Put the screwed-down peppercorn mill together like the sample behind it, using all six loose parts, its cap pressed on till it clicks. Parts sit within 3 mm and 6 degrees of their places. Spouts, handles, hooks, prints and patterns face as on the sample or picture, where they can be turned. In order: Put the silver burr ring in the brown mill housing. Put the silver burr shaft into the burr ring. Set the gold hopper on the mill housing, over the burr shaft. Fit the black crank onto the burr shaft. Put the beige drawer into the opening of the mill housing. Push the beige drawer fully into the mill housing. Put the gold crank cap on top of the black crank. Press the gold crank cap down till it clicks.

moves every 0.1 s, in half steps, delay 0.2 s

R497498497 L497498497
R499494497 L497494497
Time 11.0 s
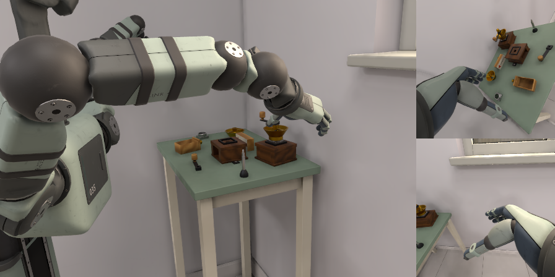C517 R539547408493566575600507504081t513490603i518589604m503590605r489590602e454512336 L452537585500600500400500501080t513510603i518411604m503411605r489410602e406508528

R499484497e502486501 L496484499e502486501
R496470499e502470501 L498468499e499470502
R496458499e502458501 L499456497e502458501
R497448497e501454503 L497446497e509454499
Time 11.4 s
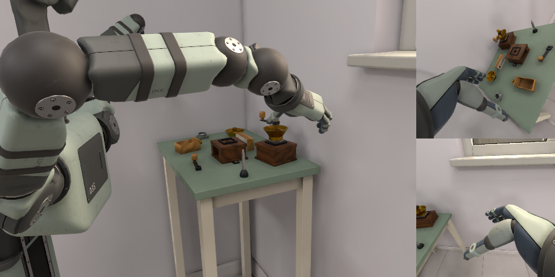C517 R539543408493566575600507504081t513490603i518589604m503590605r489590602e454509336 L452533585500600500400500501080t513510603i518411604m503411605r489410602e407504528

R499444497e500454504 L497442497e510452497
R498450499e501456503 L498450499e504456500
R496456499e502458501 L498456499e502458501
R496458499e502458501 L496458499e501460503
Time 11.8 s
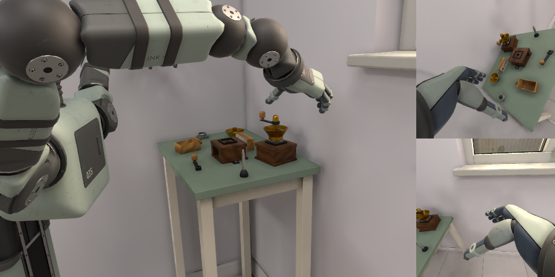C517 R539533408493566575600507504081t513490603i518589604m503590605r489590602e453499336 L452522585500600500400500501080t513510603i518411604m503411605r489410602e408495527

R497456497e502458501 L497456497e502458501
R497458497e502458501 L497456497e499458502
R497456497e502456501 L497456497e502458501
R499458497e502458501 L497456497e502458501
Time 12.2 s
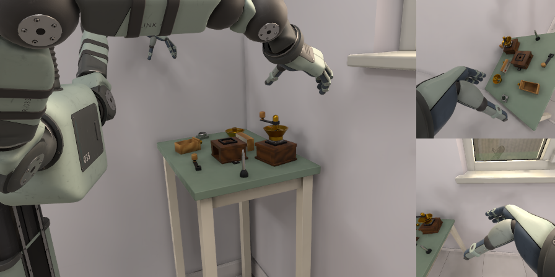C517 R539523408493566575600507504081t513490603i518589604m503590605r489590602e453490336 L452513585500600500400500501080t513510603i518411604m503411605r489410602e408485527

R498456499e502458501 L499456497e499458502
R496466499e504460500 L498464499e494462504
R497478497e503470499 L496478499e492472505
hold
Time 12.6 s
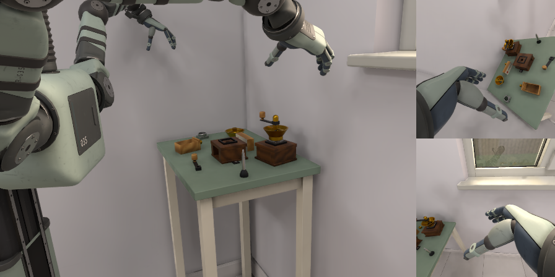C517 R539515408493566575600507504081t513490603i518589604m503590605r489590602e453481336 L452505585500600500400500501080t513510603i518411604m503411605r489410602e407477527

hold
hold
L499496497
hold
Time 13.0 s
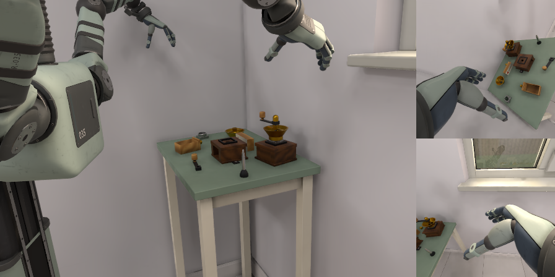C517 R539514408493566575600507504081t513490603i518589604m503590605r489590602e454480336 L451504585500600500400500501080t513510603i518411604m503411605r489410602e406475528

L498502495498500499500
L502516490494498498500
L508536484488496498500
L517560479479494499500e453534523
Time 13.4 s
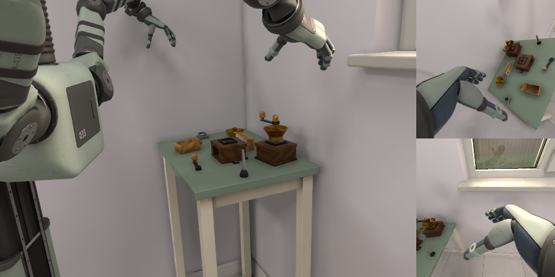C517 R539514408493566575600507504081t513490603i518589604m503590605r489590602e454480336 L452506584501600499400501501080t513510603i518411604m503411605r489410602e405476528

L521578474474490496500e440548529
L525588469472488496500e442562536
L526592465470490495500e453572540
L527594463469490497500
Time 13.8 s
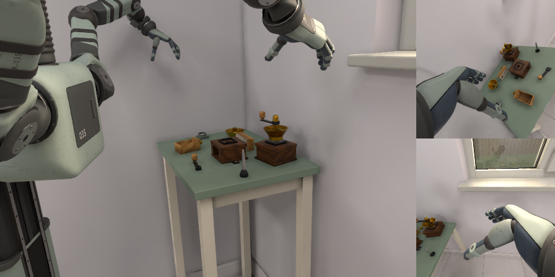C517 R539514408493566575600507504081t513490603i518589604m503590605r489590602e454480336 L456521579503598481400502493080t513510603i518411604m503411605r489410602e394486534

L526594465469490497500
L526596465469488497500
L527594463470488495500
L530590460472488496500
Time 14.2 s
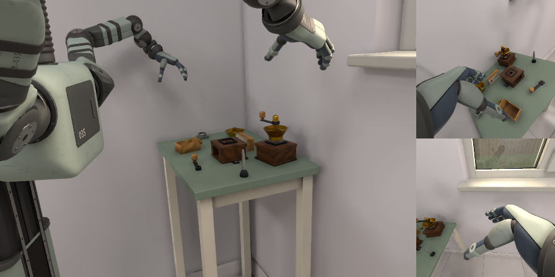C517 R539514408493566575600507504081t513490603i518589604m503590605r489590602e454480336 L462542572508591460401502485080t513510603i518411604m503411605r489410602e387504542

L536582456474488496500
L547574449477486498500
L557562440483484500500
L565544435491484501500
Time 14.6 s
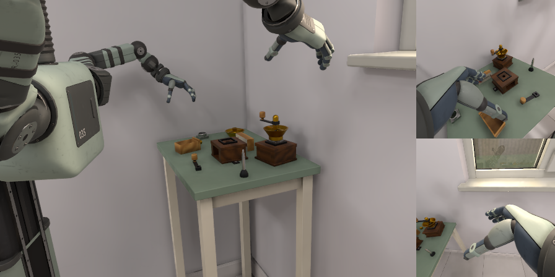C517 R539514408493566575600507504081t513490603i518589604m503590605r489590602e454480336 L471560562515581443403501475080t513510603i518411604m503411605r489410602e385521546

L571526431497482501500
L573506432503482503500e529522513
L576492430507482505500e546512515
L578482431511484506500e562502522
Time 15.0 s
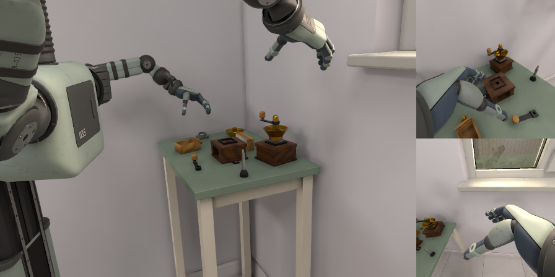C517 R539514408493566575600507504081t513490603i518589604m503590605r489590602e454480336 L487567549521579443407498463080t513510603i518411604m503411605r489410602e388529548

L578478429512484507500
L578476431515484506500
L577476433515484506500
L578476431514484508500
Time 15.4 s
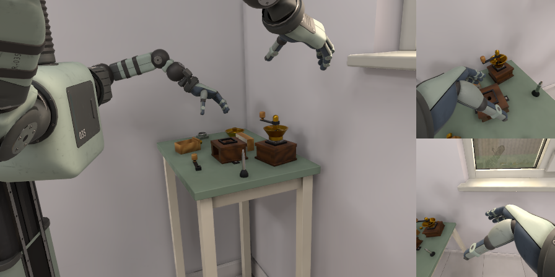C517 R539514408493566575600507504081t513490603i518589604m503590605r489590602e454480336 L504564535523585453412498452080t513510603i518411604m503411605r489410602e404528552

L580476430514484508500
L579476432515484506500
L578476431513484505500
L572478433512484507500e624460449
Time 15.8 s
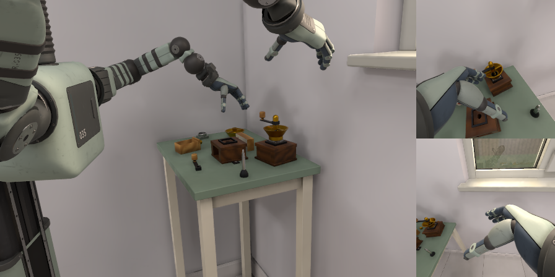C517 R539514408493566575600507504081t513490603i518589604m503590605r489590602e454480336 L522559522524590464418498442080t513510603i518411604m503411605r489410602e432526550

L563480442512486507500e602448445
L546482458509490504500e569452453
L527488474506494502500e543466465
L511494489
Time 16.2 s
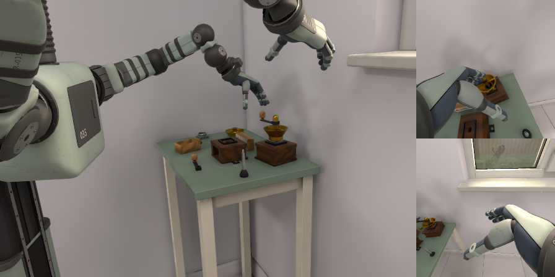C517 R539514408493566575600507504081t513490603i518589604m503590605r489590602e453479335 L536556510523594473424499434080t513510603i518411604m503411605r489410602e453517540

hold
hold
hold
hold
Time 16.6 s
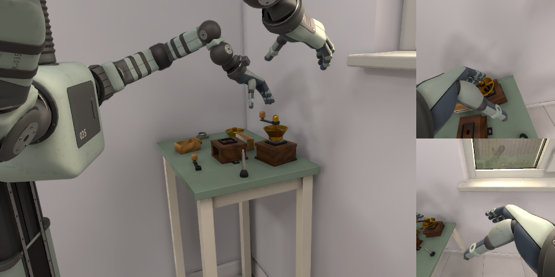C517 R539514408493566575600507504081t513490603i518589604m503590605r489590602e453480335 L537555509522594474425500434080t513510603i518411604m503411605r489410602e455515538

hold
L495496496
hold
hold
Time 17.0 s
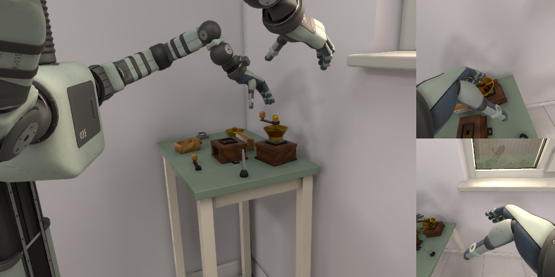C517 R539514408493566575600507504081t513490603i518589604m503590605r489590602e453480335 L537555509522594474425500434080t513510603i518411604m503411605r489410602e455515538

hold
B500500502
B502501509
B506502522
B510503535
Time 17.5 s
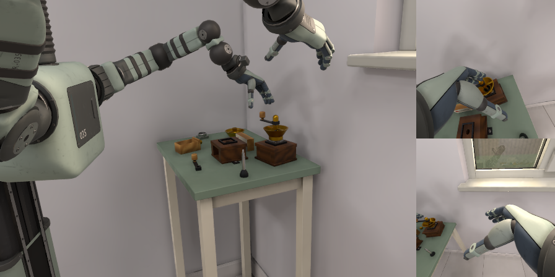C517 R539514408492566575600507504081t513490603i518589604m503590605r489590602e454480336 L537555509523594474425500433080t513510603i518411604m503411605r489410602e454515539

B512503547
B514504557
B517506567
B519506572
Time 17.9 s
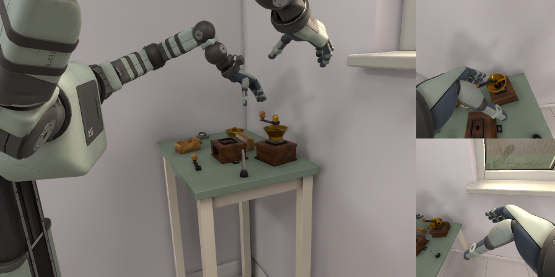C517 R544514425484566573599507515081t513490603i518589604m503590605r489590602e471480346 L531555526525594477433500425080t513510603i518411604m503411605r489410602e444515547

B519507576
B519507577
L496498499 B519507576
B519506575
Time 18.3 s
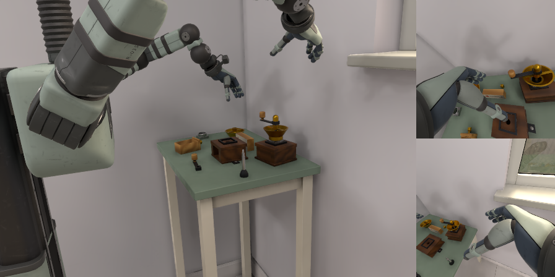C517 R549514460469566568593507536081t513490603i518589604m503590605r489590602e494480367 L514555555530594483451500413080t513510603i518411604m503411605r489410602e424515557

B518506570
L499498497502500501500 B516505562
B514504554
B511503542
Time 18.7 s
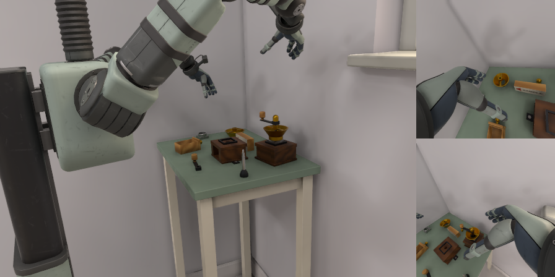C517 R545514495455566560583507555081t513490603i518589604m503590605r489590602e511480391 L491555581533594490471500404080t513510603i518411604m503411605r489410602e404515563

B507502530
L498496493 B504501517
hold
hold
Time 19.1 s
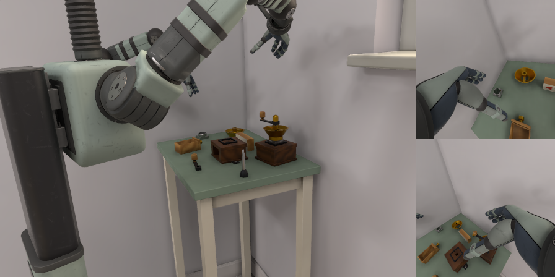C517 R540514513448566554576507564081t513490603i518589604m503590605r489590602e517479403 L477555592533594494482500402080t513510603i518411604m503411605r489410602e394515564

hold
hold
hold
hold
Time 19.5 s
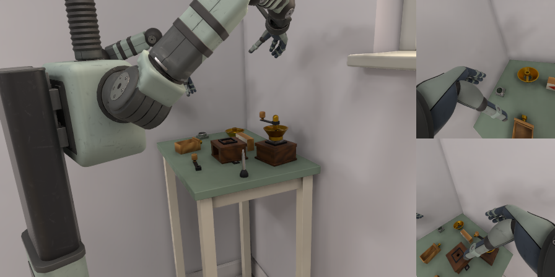C517 R540514513448566554576507564081t513490603i518589604m503590605r489590602e517480404 L476555591533594494482500402080t513510603i518411604m503411605r489410602e394515564

hold
hold
hold
Lr500501500
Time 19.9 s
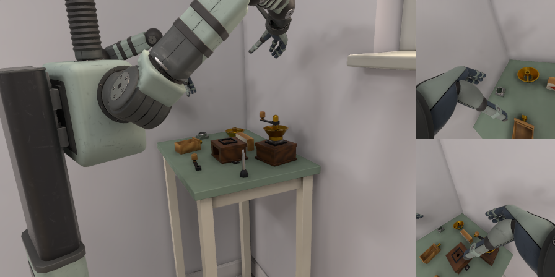C517 R540514513448566554576507564081t513490603i518589604m503590605r489590602e517480404 L476555592533594494482500402080t513510603i518411604m503411605r489410602e394515564

Li501500500r500515501
Li502500500m501500500r500540492
Lm502500500r502553468
Lr502539454
hold
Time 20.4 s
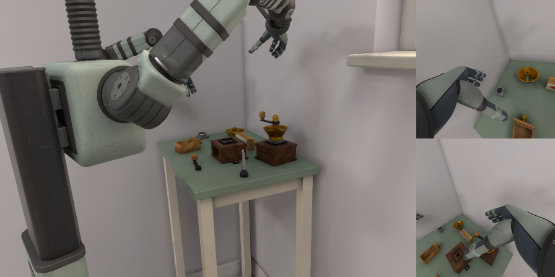C517 R540514513448566554576507564081t513490603i518589604m503590605r489590602e517480404 L476555592533594494482500402080t513510603i519411604m504411605r489438600e394515564

hold
Lr500500495
L499500497t500499500i500504501m500501500
L500510504499498502500t500496501i500508501m500505500
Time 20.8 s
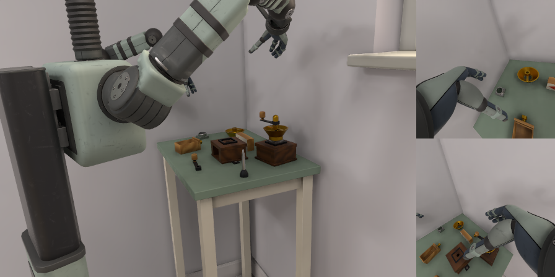C517 R540514513448566554576507564081t513490603i518589604m503590605r489590602e517480404 L476555592533594494482500402080t513511603i520411604m505411605r491466557e394515564

L504524512500494504500t500492501i500510501m500508500e515494499
L508544524501490509500t500490501i500510500m500510500e529488498
L511560534500486511500t500489500i500504500m500511500e539490498
L512574541502482511500t500495500i500504500m500505500e553490496
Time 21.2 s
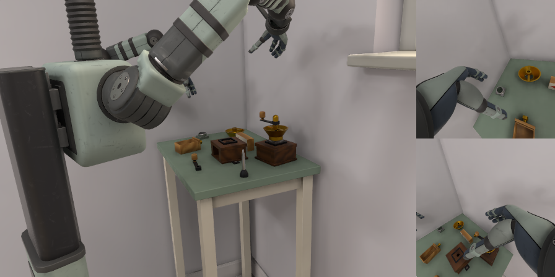C517 R540514513448566554576507564081t513490603i518589604m503590605r489590602e517480404 L477559594531595495485500401074t513505604i520420606m505417605r491466556e397514564

L513582545501480513500t500496500i500504500m500505500e567492493
L514582548501480513500t500495500i500502500m500502500r500500499e575514494
L514580548501480513500t500483499i500506500m500508499r500500498e580530492
L513580545501482513500t500498500i500501500m500502500r501500500
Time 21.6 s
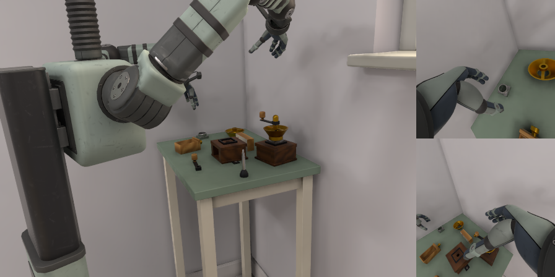C517 R540514513448566554576507564081t513490603i518589604m503590605r489590602e517480404 L480575603522598498498499400059t513497604i520426605m505425605r491466556e409513563

L512572541502484511500
L508554529503488510500r500500501
L506534517502492507500
L503516508501494503500
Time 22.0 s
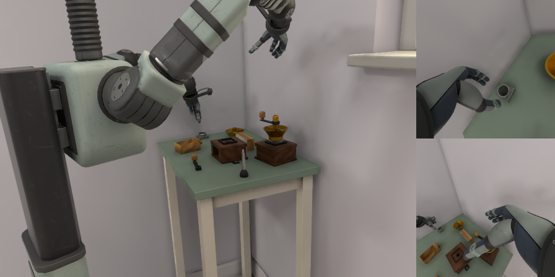C517 R540514513448566554576507564081t513490603i518589604m503590605r489590602e517480404 L482592613513599501511499401051t513492605i520428605m505428605r492466556e424521561

L499506502
hold
hold
hold
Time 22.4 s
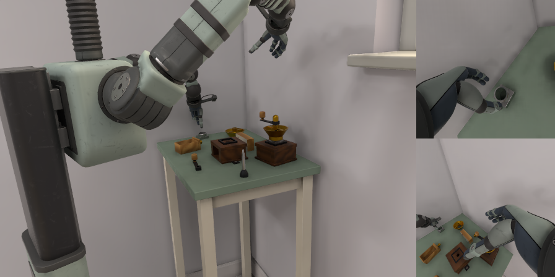C517 R540514513448566554576507564081t513490603i518589604m503590605r489590602e517480404 L483595615511599502514500401053t513494605i520428605m505428605r491466556e428523559

L499510497t500499500i500501500m500501500
L501524498t500496500m500502500r500500499
L501536496t500491500i500504500m500504500r500500498
L503538497500498500500t500499500i500501500m500501500r500499500
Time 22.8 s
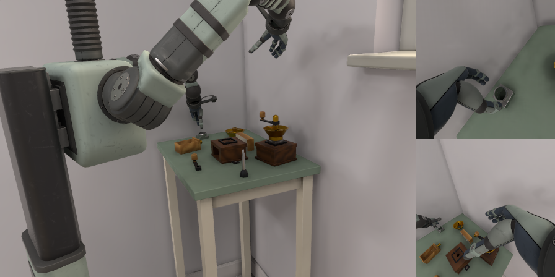C517 R540514513448566554576507564081t513490603i518589604m503590605r489590602e517480404 L483598615510599502514500401052t513493605i520428605m505428605r491466556e428524559

L501536498t500502500r500500501
L501528498r500500501
L499516497m500499500
hold
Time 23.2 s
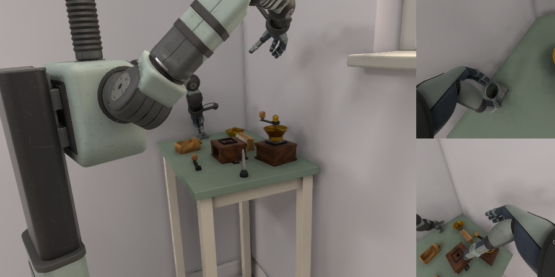C517 R540514513448566554576507564081t513490603i518589604m503590605r489590602e517480404 L484606615510599502515500401049t513491605i520430605m505430605r491466556e431529558

L497498497
hold
hold
hold
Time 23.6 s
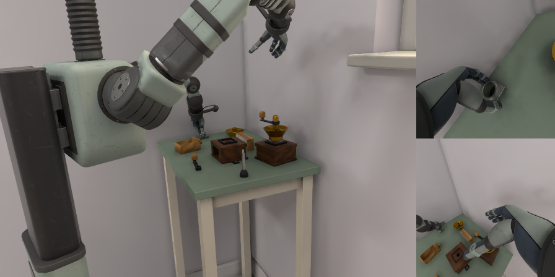C517 R540514513448566554576507564081t513490603i518589604m503590605r489590602e517480404 L484607615510599502515500401050t513492605i520429605m505429605r491466556e431529558

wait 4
Lt500497500i500503500m500503500
Lt500495500i500505500m500505500
Lm500505500
Lt500495500i500505500m500505500
Lt500496500i500505500m500505500
Lt500496500i500505500m500505500
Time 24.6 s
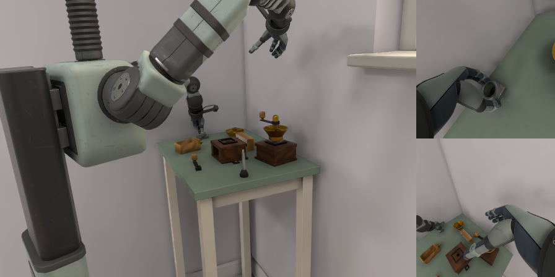C517 R540514513448566554576507564081t513490603i518589604m503590605r489590602e517480404 L484607615510599502515500401041t513488605i520434605m505434605r491466556e431529558

Lt500496500i500505500m500505500
Lt500499500i500501500m500501500
Lt500493499i500503499m500502499r500500499
Lt501487498i500505499m500504499r500500497
